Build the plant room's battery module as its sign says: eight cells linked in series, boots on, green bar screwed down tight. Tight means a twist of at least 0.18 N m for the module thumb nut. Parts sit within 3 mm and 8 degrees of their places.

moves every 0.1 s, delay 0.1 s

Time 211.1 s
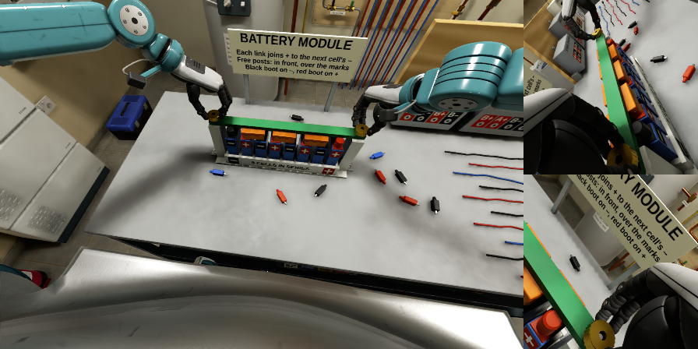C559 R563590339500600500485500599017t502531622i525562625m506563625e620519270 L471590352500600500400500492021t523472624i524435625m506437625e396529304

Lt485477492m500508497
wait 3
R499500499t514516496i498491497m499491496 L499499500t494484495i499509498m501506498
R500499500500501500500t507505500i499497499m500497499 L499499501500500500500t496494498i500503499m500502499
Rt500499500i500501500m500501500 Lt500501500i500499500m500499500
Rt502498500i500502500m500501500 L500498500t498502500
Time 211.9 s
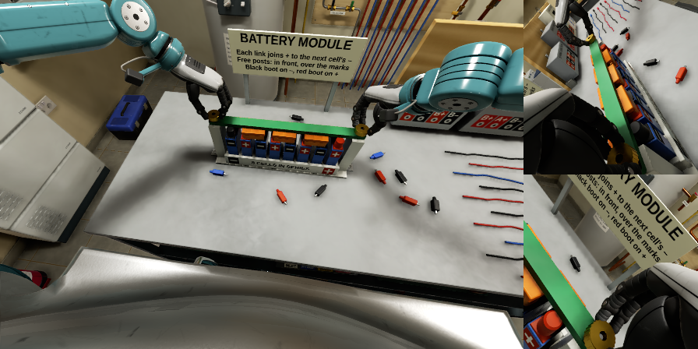C559 R563590339499600500485500599016t501531622i525562625m506563625e620519270 L471590352500600500400500496021t524472624i524434625m505437625e397530304

Rt502498500i500502500m500502500 Lt498502500i500499500m500498500
R501498500t502497500i500503500m500502500 L500498500t498502500i500498500m500498500
R501492500t504494501i500506500m500505500 L500491500t497505500i500495500m500493500e501492500
R500484496t507496501i499505500m500503500 L498483499500499500500t495503500i500497500m500496500
R502478484t509492502i499509500m500508500 L492475493500492500500t495507500i500493500m501492500
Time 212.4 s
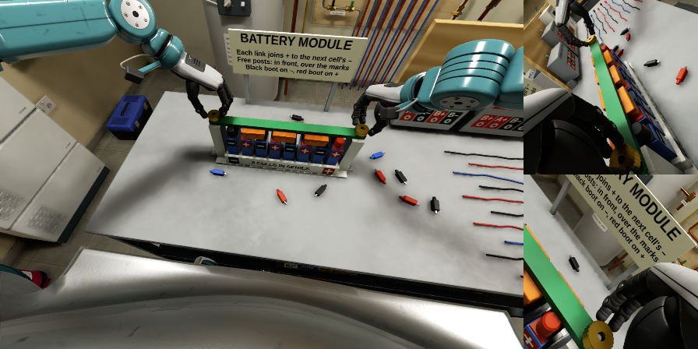C559 R563589339499600500486500599025t502527622i525566625m506567625e621519270 L471588353500600500400500496029t523475624i524431626m505433625e398529305

R504474472t508489501i499512500m500512500 L485471484500483500500t495511500i500489500m501489500
R510472468t506486501i500514500m500514500 L478472476500474500500t496513500i500487500m501486500
R516475470t504489500 L475478471500469500500i500491500
R517482479 L480484476500474500500t498505500
R513489487t502498500 L487490484499482500500
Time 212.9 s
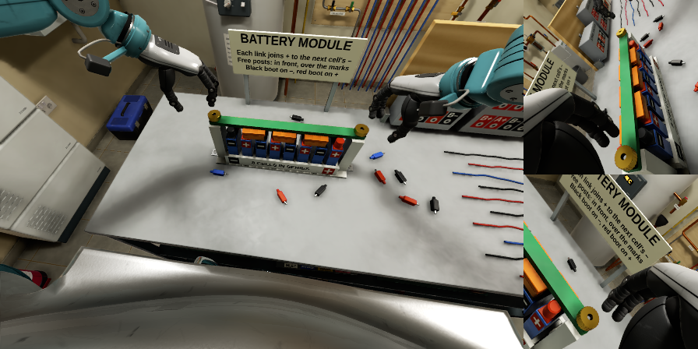C559 R567576327499600501486499599056t513512624i524583625m506582625e627516257 L462575344500600500407500462057t516489625i524417626m506417625e384522291

R508495495 L494496493499491500500
Rt501500501i499500501
hold
hold
hold
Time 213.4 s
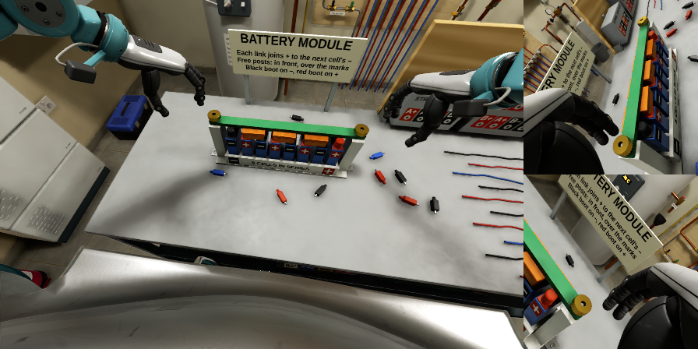C559 R571573323500600500486500599060t515509624i524584626m506584625e630517251 L459573340500600500415500448060t515491625i524416626m506415625e380521285

hold
hold
hold
hold
hold
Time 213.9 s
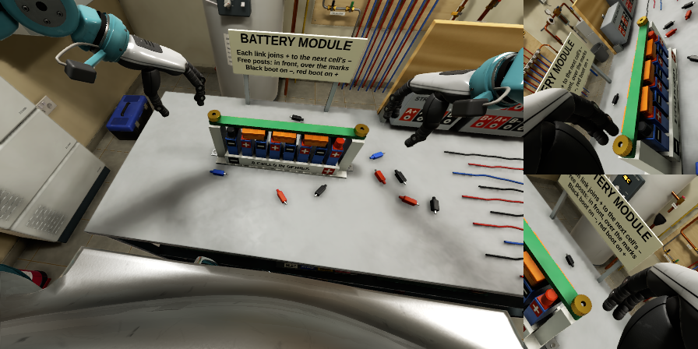C559 R571573324500600500486500599059t515509625i524584626m506584625e630517252 L459573340500600500415500448060t515491625i524416626m506415625e380521285

hold
hold
hold
hold
hold
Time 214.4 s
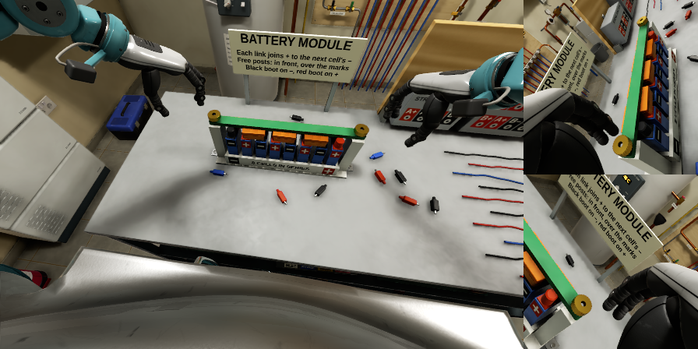C559 R571573324500600500486500599059t515509625i524584626m506584625e630517252 L459573340500600500415500448060t515491625i524416626m506415625e380521285

done
